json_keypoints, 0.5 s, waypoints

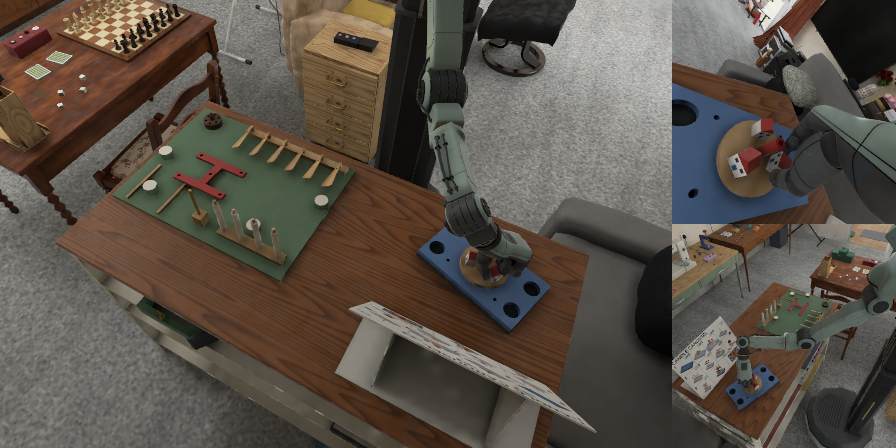R 622 376 949, 17 13 -98, -58 82 1, 12, tips 20 34 149, 21 76 150, 8 54 75, -13 51 67. Base. Camera 1226 194 1851, -53 -20 -82, -38 92 2
{"arm": {"points": [601.6, 359.7, 1066.4, 631.3, 362.6, 949.1, 612.7, 388.9, 949.4], "thumb": [20.4, 33.7, 148.7], "index": [20.8, 76.4, 150.1], "middle": [8.1, 53.6, 75.4], "ring": [-13.4, 51.5, 67.2]}, "base": [0.0, 0.0, 0.000]}

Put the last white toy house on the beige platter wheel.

{"arm": {"points": [600.6, 358.8, 1063.9, 628.2, 365.4, 946.9, 617.7, 382.4, 947.1], "thumb": [21.3, 41.0, 147.3], "index": [21.5, 69.2, 148.8], "middle": [8.1, 53.7, 75.3], "ring": [-13.3, 50.6, 67.7]}, "base": [0.2, 0.0, 0.000]}
